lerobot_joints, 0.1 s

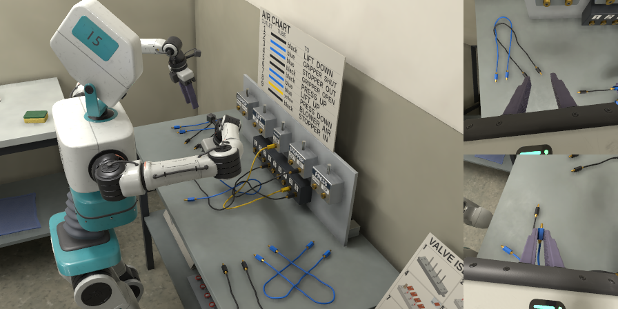R joints 98 18 -102 88 -61 57 -37, 442 76 953, -13 49 -86, 99 15 -6, 14. L joints 138 63 -123 106 -79 84 46, 479 351 1079, 27 4 -96, 14 -99 0, 45. Torso joints 361. Base. Camera -124 -1472 2010, 34 78 -52, 92 -39 1
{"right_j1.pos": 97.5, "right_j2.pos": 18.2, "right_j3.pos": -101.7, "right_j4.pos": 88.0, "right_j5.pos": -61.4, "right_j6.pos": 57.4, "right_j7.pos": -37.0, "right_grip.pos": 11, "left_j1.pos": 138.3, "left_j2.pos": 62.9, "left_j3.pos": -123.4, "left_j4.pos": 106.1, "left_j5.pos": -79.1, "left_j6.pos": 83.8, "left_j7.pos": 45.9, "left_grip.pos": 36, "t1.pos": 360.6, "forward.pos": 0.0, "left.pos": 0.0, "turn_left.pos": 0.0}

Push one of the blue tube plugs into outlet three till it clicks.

{"right_j1.pos": 101.4, "right_j2.pos": 19.3, "right_j3.pos": -106.8, "right_j4.pos": 91.5, "right_j5.pos": -65.3, "right_j6.pos": 48.1, "right_j7.pos": -17.6, "right_grip.pos": 0, "left_j1.pos": 138.2, "left_j2.pos": 63.0, "left_j3.pos": -123.5, "left_j4.pos": 106.2, "left_j5.pos": -79.3, "left_j6.pos": 83.6, "left_j7.pos": 46.0, "left_grip.pos": 36, "t1.pos": 362.2, "forward.pos": 0.0, "left.pos": 0.0, "turn_left.pos": 0.0}
